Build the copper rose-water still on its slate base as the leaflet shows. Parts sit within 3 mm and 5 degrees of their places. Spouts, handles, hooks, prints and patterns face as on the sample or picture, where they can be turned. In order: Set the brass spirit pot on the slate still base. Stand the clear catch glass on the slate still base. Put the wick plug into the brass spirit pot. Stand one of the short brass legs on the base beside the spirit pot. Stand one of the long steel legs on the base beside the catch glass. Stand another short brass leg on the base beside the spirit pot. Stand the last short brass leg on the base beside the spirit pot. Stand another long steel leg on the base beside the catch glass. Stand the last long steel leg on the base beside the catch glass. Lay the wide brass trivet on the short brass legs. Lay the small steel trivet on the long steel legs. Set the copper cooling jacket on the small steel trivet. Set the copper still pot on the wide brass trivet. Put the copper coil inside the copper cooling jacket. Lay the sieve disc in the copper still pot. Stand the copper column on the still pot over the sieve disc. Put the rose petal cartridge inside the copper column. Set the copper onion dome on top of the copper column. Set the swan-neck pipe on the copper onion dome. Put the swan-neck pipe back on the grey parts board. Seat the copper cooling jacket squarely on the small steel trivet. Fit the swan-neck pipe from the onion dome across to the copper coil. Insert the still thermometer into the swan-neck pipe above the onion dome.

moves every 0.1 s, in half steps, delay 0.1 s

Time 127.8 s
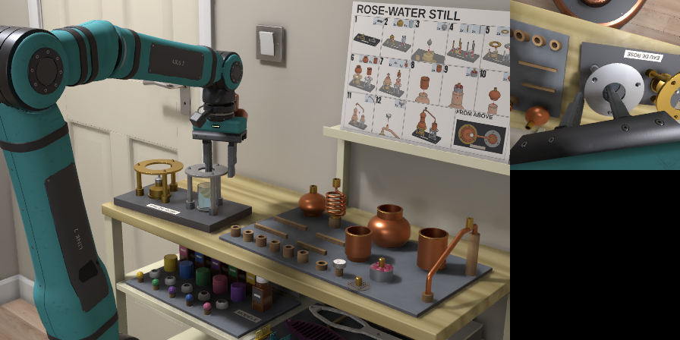C517 R481623639500600500404500529042

R526450482502498499500
R556450462502496499500
R583458444500494500500
R605470430500490500500
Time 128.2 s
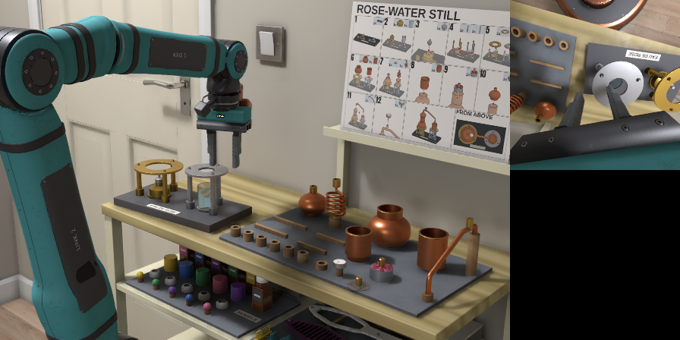C517 R483617638500600500404500528042

R615480422500486500500
R619486419499482498500
R620492417500480498500
R621498417498478498500
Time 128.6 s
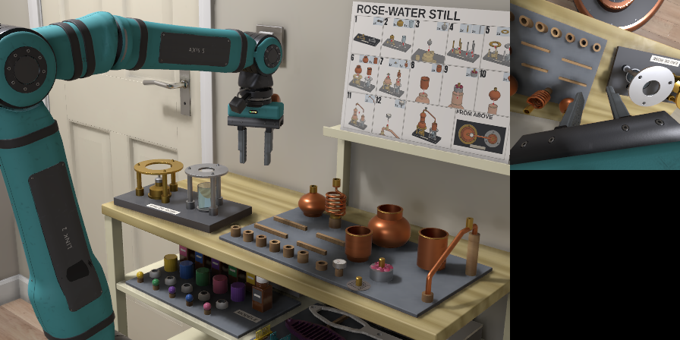C517 R503612625499600501402499521042

R621500417498478498526
R621502417498478498500
R621504417498478498500
R621506417498478498500
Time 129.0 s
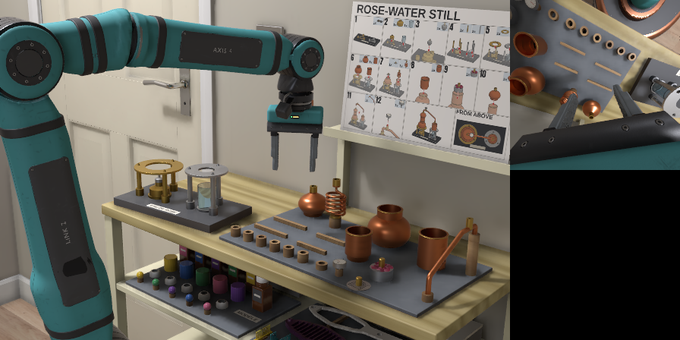C517 R523612612499600501400499509068

R622510419498478498500
R620512419498480498500
R620514419500480498500
R619516418500478498500
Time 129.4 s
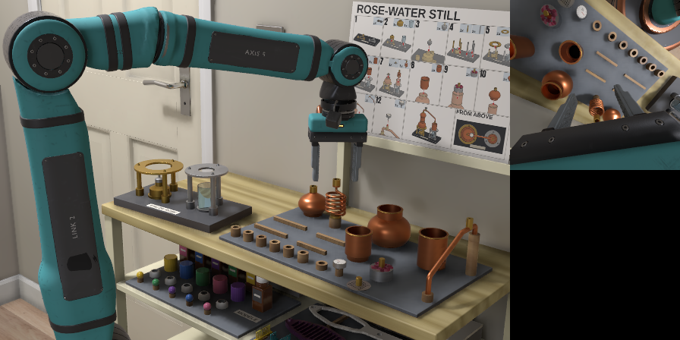C517 R543613599499600500400499496068

R619518419498478498500
R620520419498480498500
R619524420498482498500
R611528424498486498500
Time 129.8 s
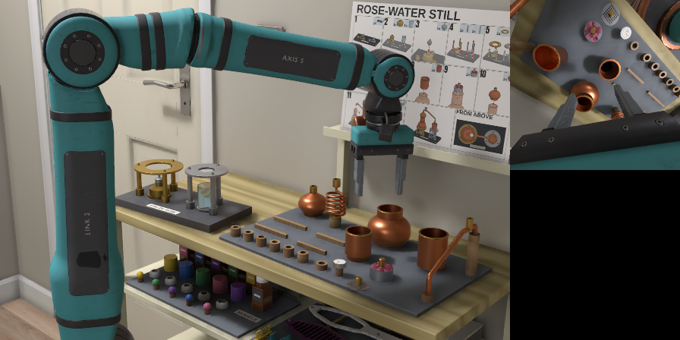C517 R563616585499600501401499485068

R598532432498488500500
R578534447
R558534461
R532530477
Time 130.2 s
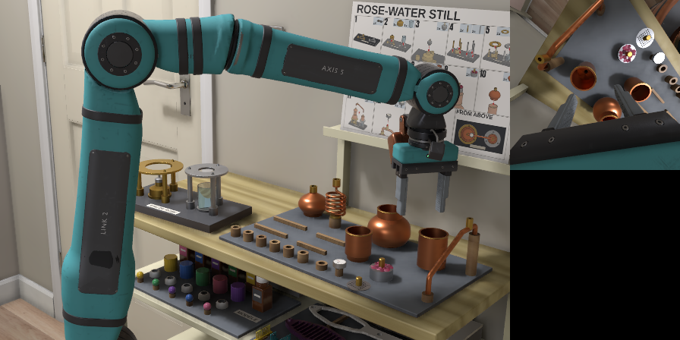C517 R580621574499600500403499477068

R514524491
R503514497
R498506500500500498500
hold
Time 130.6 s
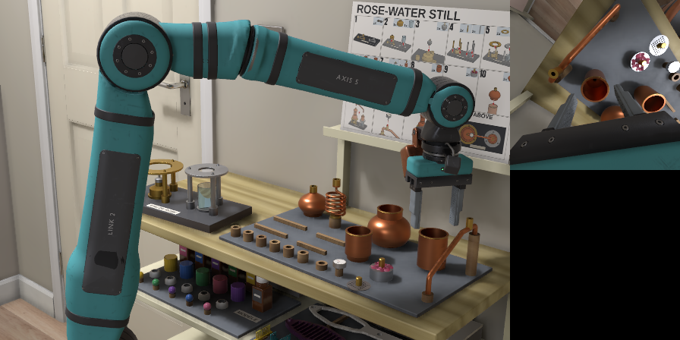C517 R585626571499600500403499477068

hold
hold
R498508501
R498520501
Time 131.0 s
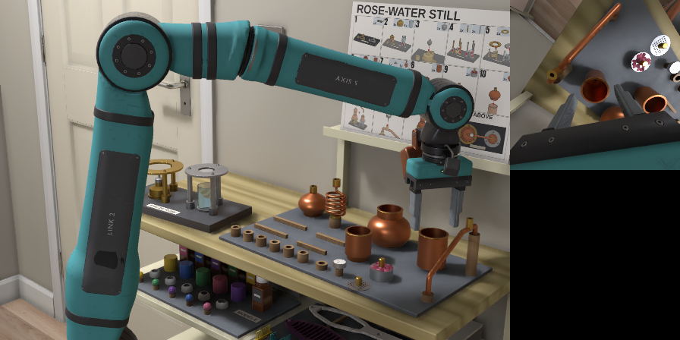C517 R585627571500600500403500477068

R498534501
R498540501
R498536500
R498528500
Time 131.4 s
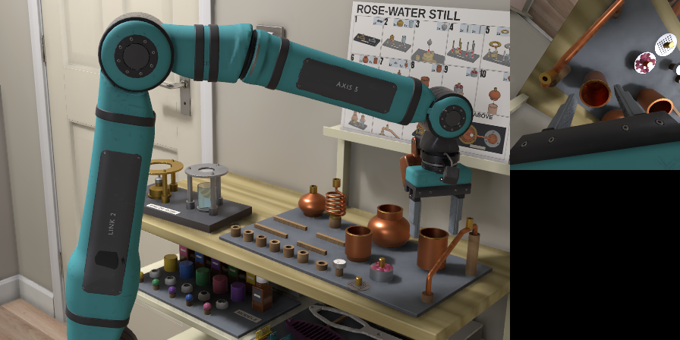C517 R585631571500600500403500477068

hold
hold
hold
R498498501500500500474
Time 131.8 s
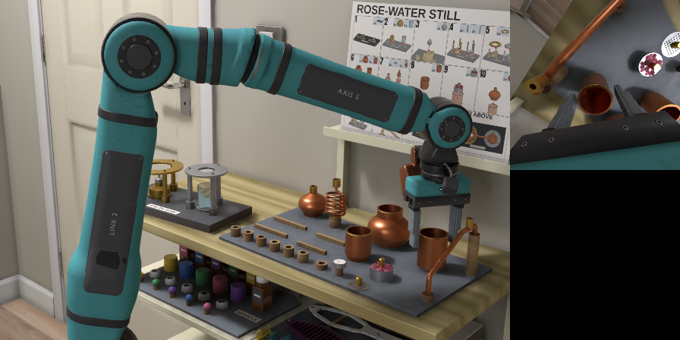C517 R585635571500600500403500477068

hold
hold
hold
hold
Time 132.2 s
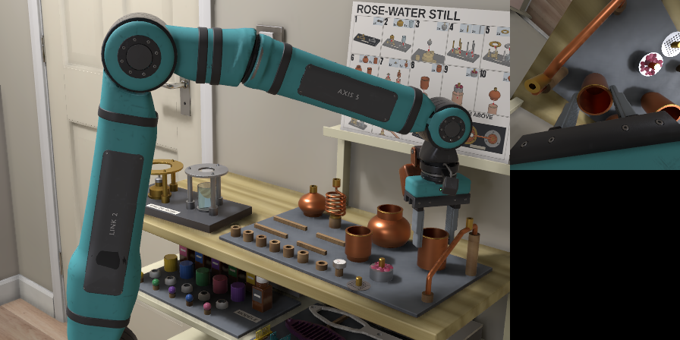C517 R585635571500600500403500477053

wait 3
R496498501
hold
hold
R496484501
R491470504
R474446514
R452428528
R425420546
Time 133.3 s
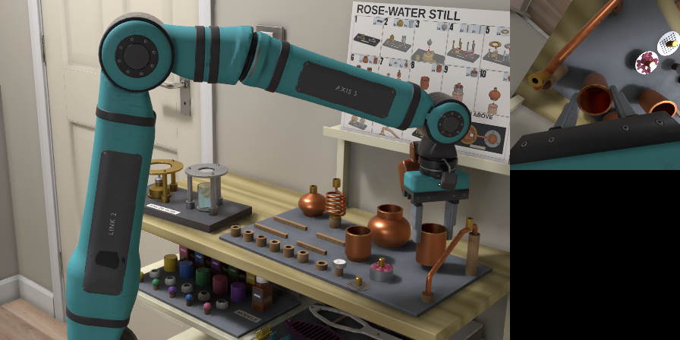C517 R583632572500600500403500477053

R406422558
R394430567
R387438570500500500500
R382446571
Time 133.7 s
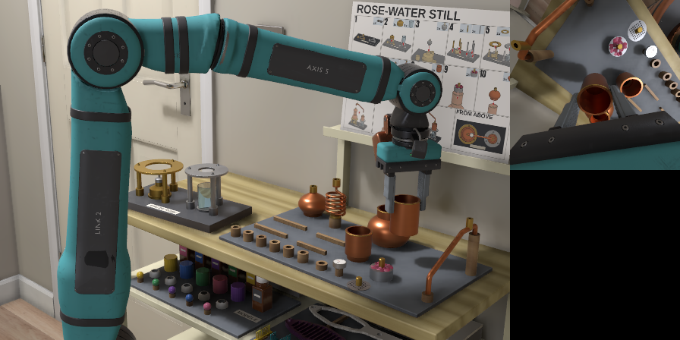C517 R570620580500600500403500477053

R380452572
R380456574
R380458574
R380460574
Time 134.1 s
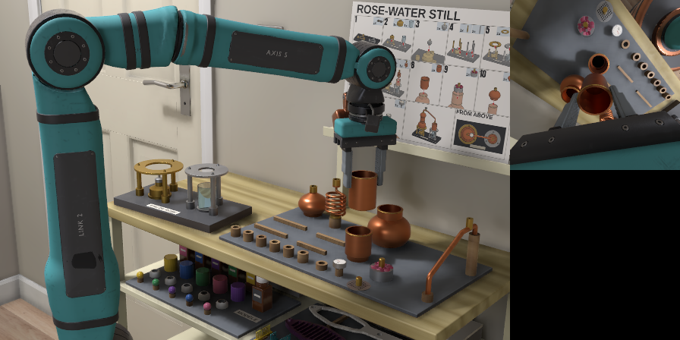C517 R551612592500600500403500477053

R380464574
R379468576
R379470576
R377472576
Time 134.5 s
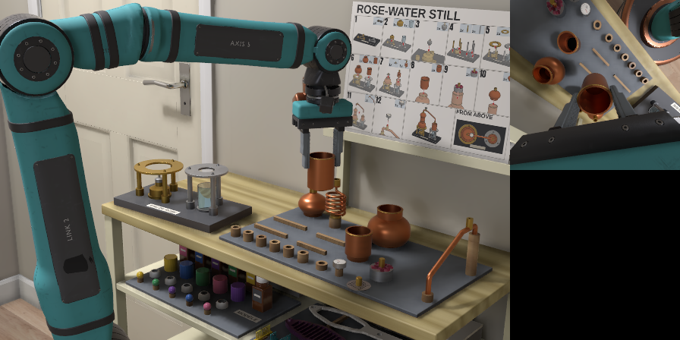C517 R531606605501600499403500477053

R377474576
R375476575
R377478576
R377482576
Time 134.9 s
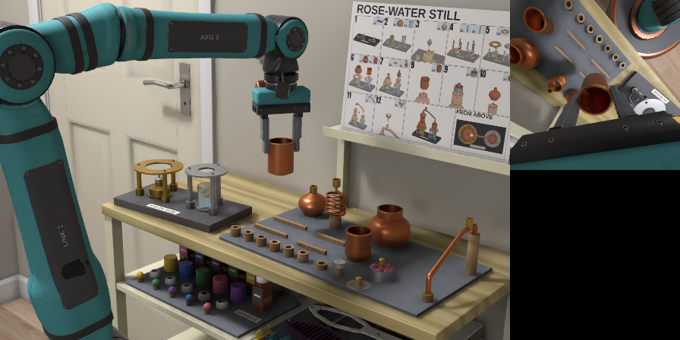C517 R514603616501600499403500477053

R377486576
R377492576
R380498572
R392506567
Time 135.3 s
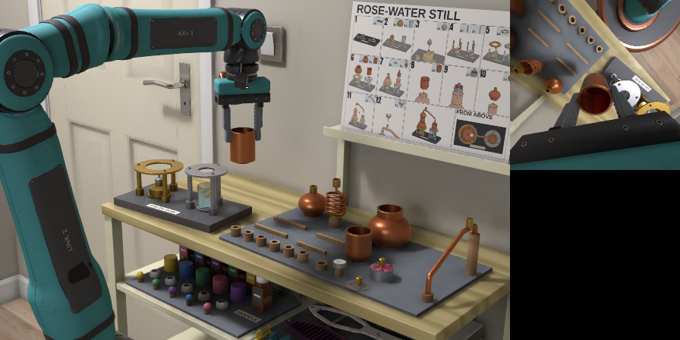C517 R491600630501600499403501477053

R409514556
R435524540
R459530525
R479528511
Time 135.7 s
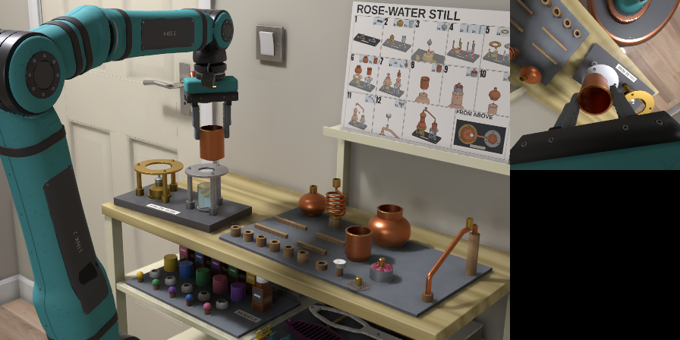C517 R475602640501600500403500477053

R491520504
hold
R498502500
hold
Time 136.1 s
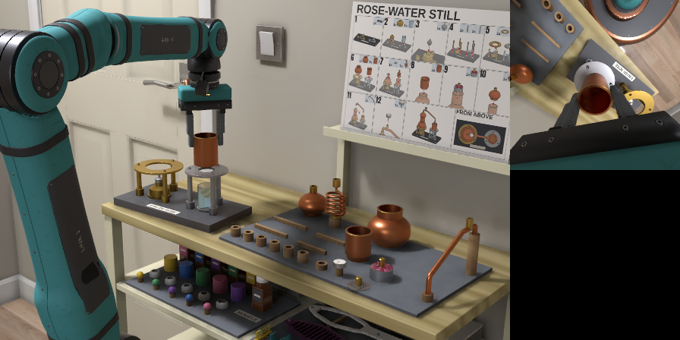C517 R473607642500600500403500477053

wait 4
R500496498
R501496496
hold
hold
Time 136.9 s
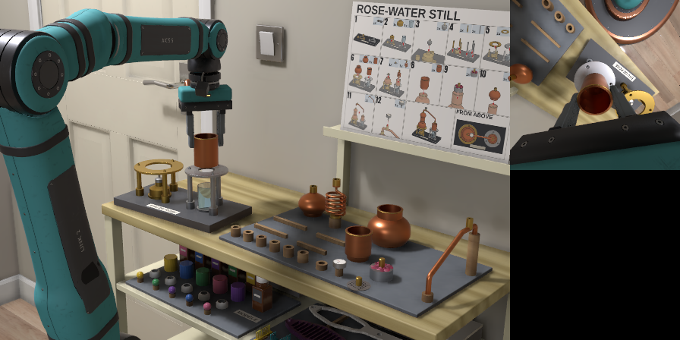C517 R473607642500600500403500477053

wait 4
R499500498
R499504498
R499508498
R500510498
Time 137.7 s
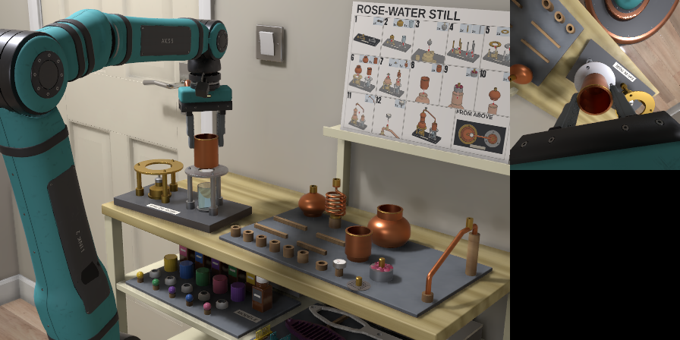C517 R473607642500600500403500477053

R500510498
R500510498
R499508498
hold
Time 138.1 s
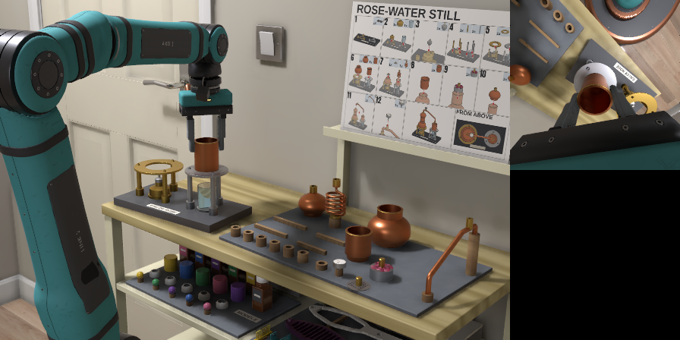C517 R473609642500600500403500477053

R499496498
hold
hold
hold
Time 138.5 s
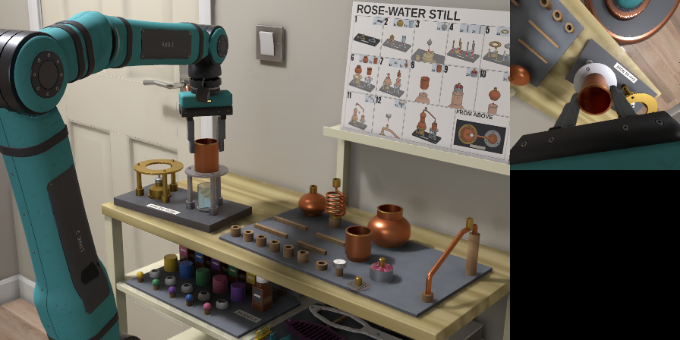C517 R473610641500600500403500477053

hold
hold
R498498500500500500512
hold
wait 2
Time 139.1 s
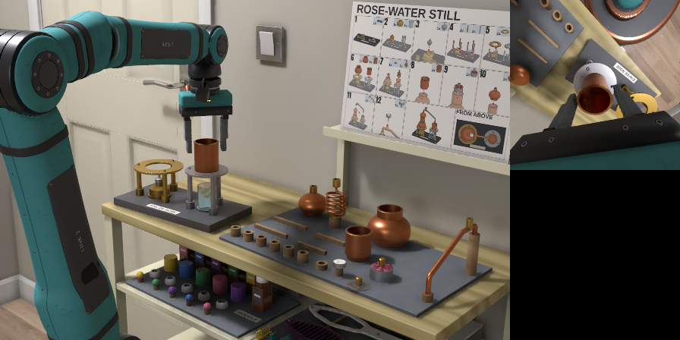C517 R473610642500600500403500477065

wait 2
R499486498
R499470498
R500454498
R507446496
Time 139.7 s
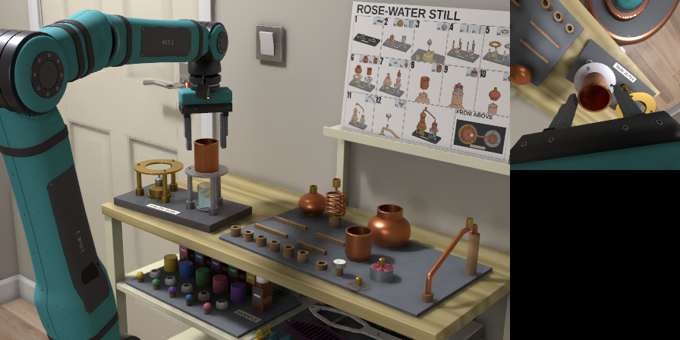C517 R473608641500600500403500477065

R533452483500496498500
R563464470500490498500
R595480457501480496500
R614492451499470496500
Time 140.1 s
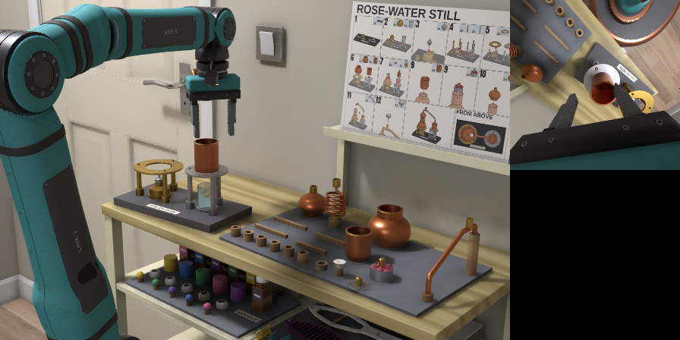C517 R480600639501600500404501474065

R619502449498460493500
R619508449497454490500
R615512450496452490500
R614516449496450489500
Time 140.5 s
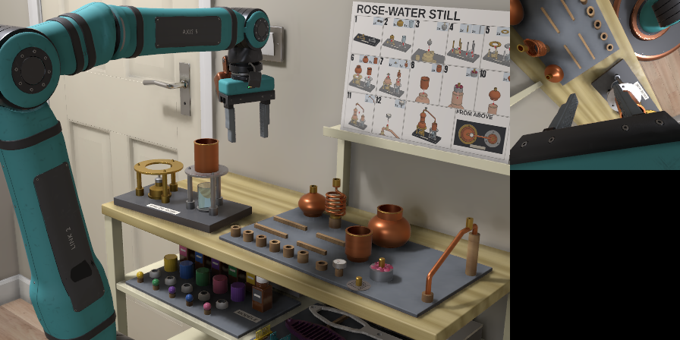C517 R499600631504600500412503453065

R612518449494450490500
R613520451494450491500
R612522451495452491500
R614524452492452490500
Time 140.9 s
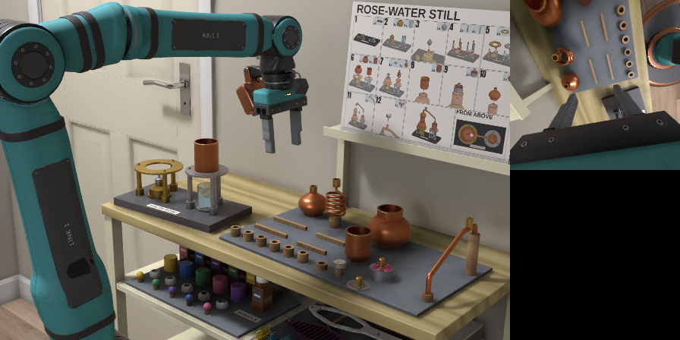C517 R518604623508600500429506430065

R612526452493452490500
R611528452492450491500
R610530451491450491500
R611530451490450492500
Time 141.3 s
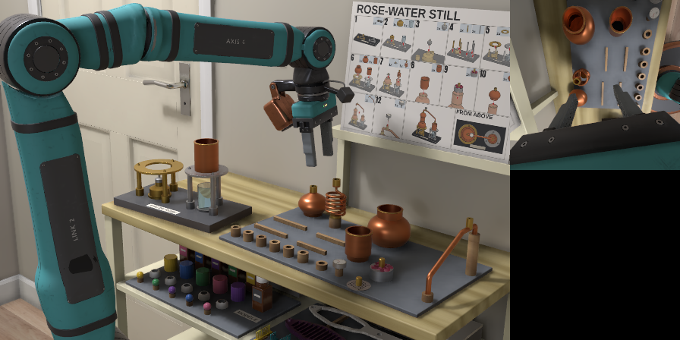C517 R537608615513599499451506413065

R612534451490452489500
R612538452490454491500
R609542454491462493500
R600546456492470494500
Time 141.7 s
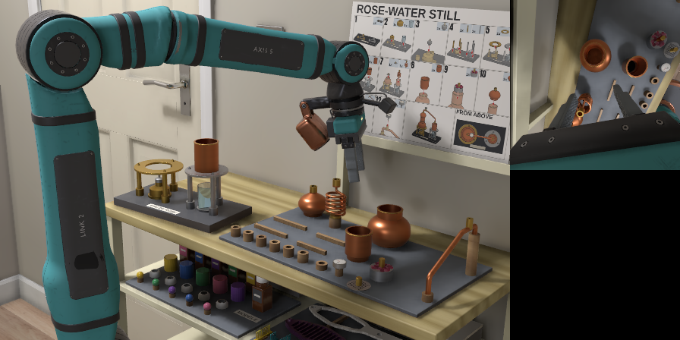C517 R555614607517598498477503403065

R580546464495480495500
R558544474497488496500
R532536485
R515528492
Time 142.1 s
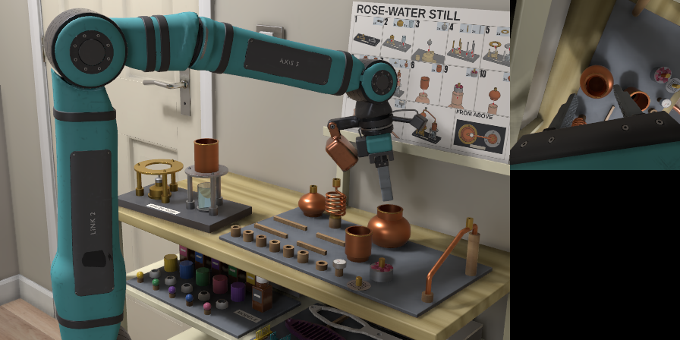C517 R568622602519598498488500401065

R504516498
hold
hold
hold
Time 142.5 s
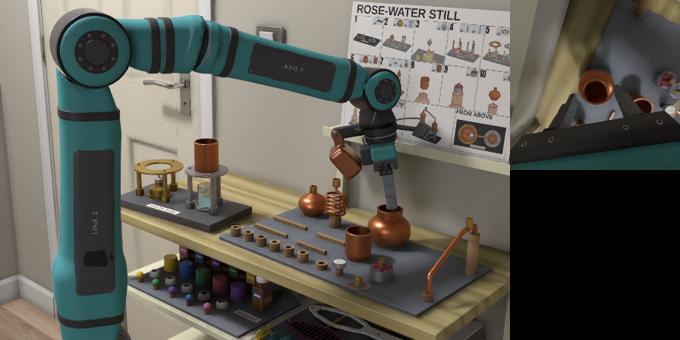C517 R570625601520598498488500401065

hold
R498506498
R498514498498500498500
R498524498
R498530500
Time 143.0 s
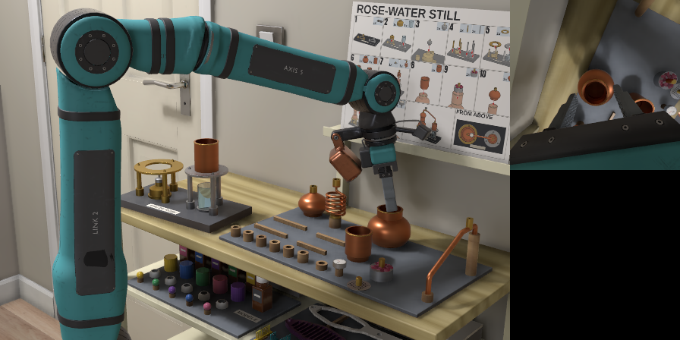C517 R570626601520598497488500401065

R498528500
R498520500
R498510500
hold
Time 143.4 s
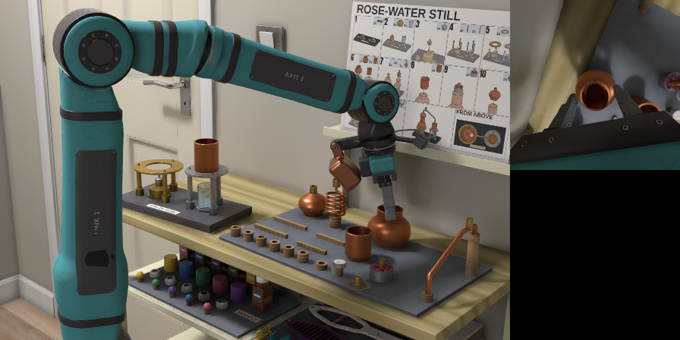C517 R570631601521598497488499401065

hold
R498498500500500500474
hold
hold
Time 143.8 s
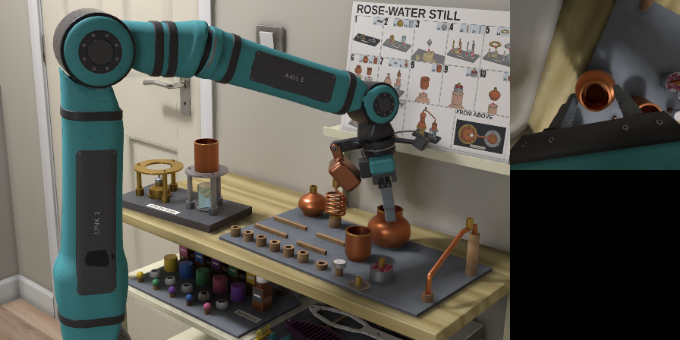C517 R570631601521598497488499401055

hold
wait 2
R498486498
R496470498
R488444503
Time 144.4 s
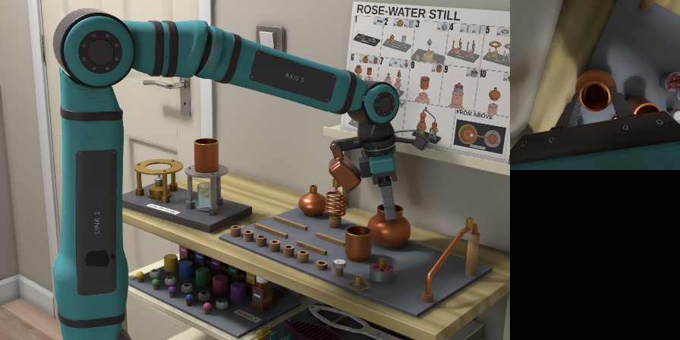C517 R570631601520598497488499401050

R477420509
R458404519
R439394527
R420396538
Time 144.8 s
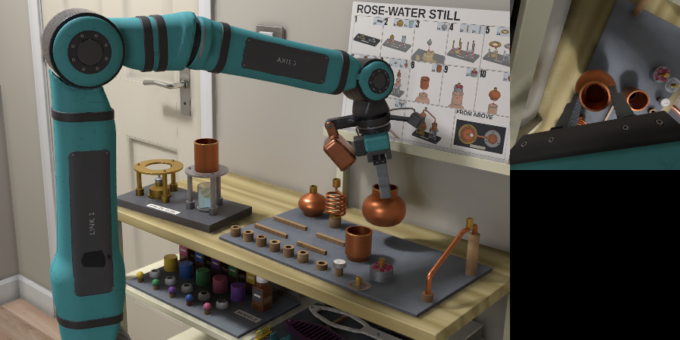C517 R566618603521598497488499401050

R408404543
R399414548502500500500
R395422551
R389430551
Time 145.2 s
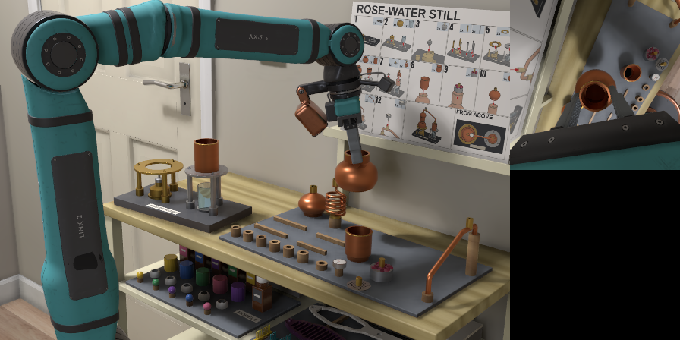C517 R551603610521598497488499401050

R386436554
R384442554
R382446557
R380452557
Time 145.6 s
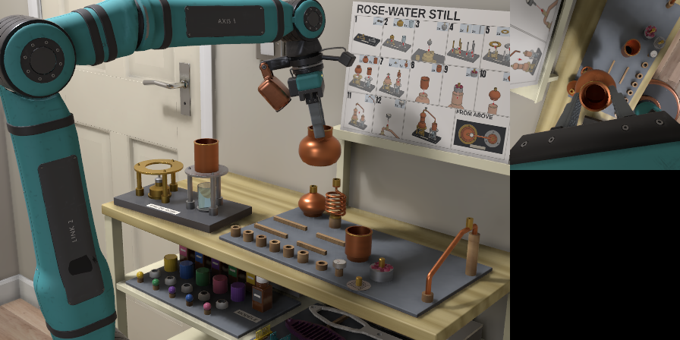C517 R532592619521598497488500401050

R378458559
R378464559
R376468559
R376472561
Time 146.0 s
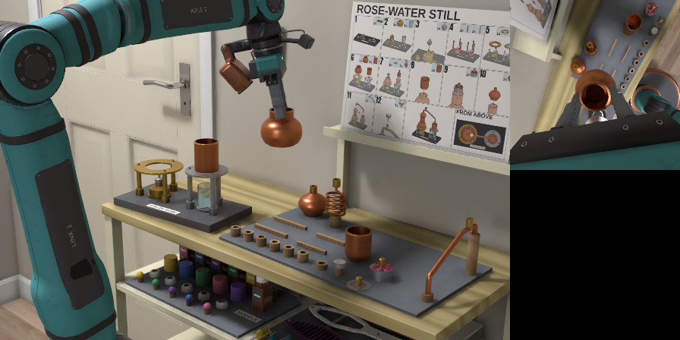C517 R515586628521598497488500401050

R374476561
R374482561
R374486561
R372494562
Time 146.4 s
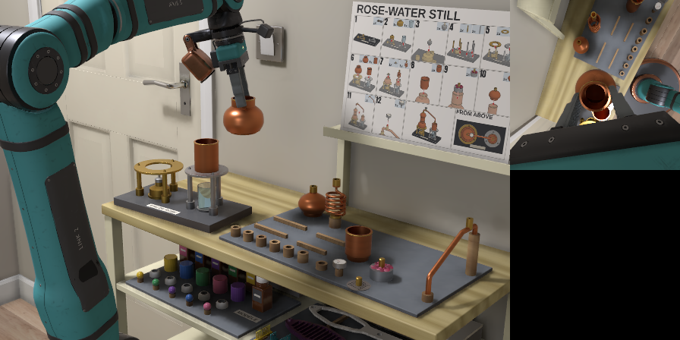C517 R492582639521598497488500401050

R373500564
R373510564
R375518563
R378532561
